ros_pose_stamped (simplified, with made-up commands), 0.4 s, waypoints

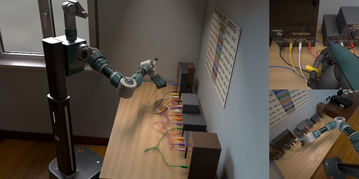R 466 -435 934, 41 33 -85, 24 -94 -25, 0, tips 18 36 106, 19 56 108, 6 45 62, -10 43 56, -22 42 51. Base. Camera -944 -1343 1767, 69 56 -46, 64 -77 2
pose: {position: {x: 0.4655, y: -0.4348, z: 0.9337}, orientation: {x: -0.957, y: -0.091, z: -0.229, w: 0.153}}
gripper: {position: 0.0000}
thumb: {thumb_x: 0.0184, thumb_y: 0.0359, thumb_z: 0.1056}
index: {index_x: 0.0185, index_y: 0.0563, index_z: 0.1077}
middle: {middle_x: 0.0062, middle_y: 0.0452, middle_z: 0.0624}
ring: {ring_x: -0.0100, ring_y: 0.0428, ring_z: 0.0557}
little: {little_x: -0.0224, little_y: 0.0419, little_z: 0.0509}
base: {forward: 0.0000, left: 0.0000, turn_left: 0.000}

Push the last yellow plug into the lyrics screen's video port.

pose: {position: {x: 0.5042, y: -0.4322, z: 0.9319}, orientation: {x: -0.958, y: 0.054, z: -0.251, w: 0.128}}
gripper: {position: 0.0004}
thumb: {thumb_x: 0.0204, thumb_y: 0.0509, thumb_z: 0.0981}
index: {index_x: 0.0220, index_y: 0.0408, index_z: 0.0972}
middle: {middle_x: 0.0063, middle_y: 0.0445, middle_z: 0.0633}
ring: {ring_x: -0.0102, ring_y: 0.0430, ring_z: 0.0554}
little: {little_x: -0.0216, little_y: 0.0419, little_z: 0.0505}
base: {forward: -0.0003, left: 0.0003, turn_left: 0.000}
